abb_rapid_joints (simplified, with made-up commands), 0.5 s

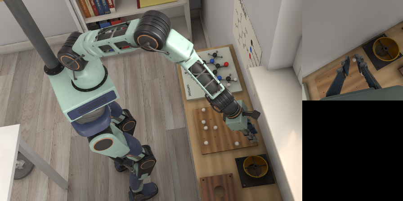R joints 48 58 3 93 43 3 -52, 499 -447 68, 37 -27 -89, -60 -80 -1, 24. Torso joints 420. Base. Camera 30 -906 1260, 13 57 -81, 88 -44 -16
MoveAbsJ [47.5,57.9,2.9,93.2,43.1,3.2,-52.0], v10, fine, tool0;
g_MoveTo 24.0;
Set_torso [420.3];
Set_base [0.0,0.0,0.0];

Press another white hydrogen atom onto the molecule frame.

MoveAbsJ [48.6,58.5,4.1,93.0,42.5,2.5,-52.9], v10, fine, tool0;
Set_base [-0.1,-0.1,0.0];
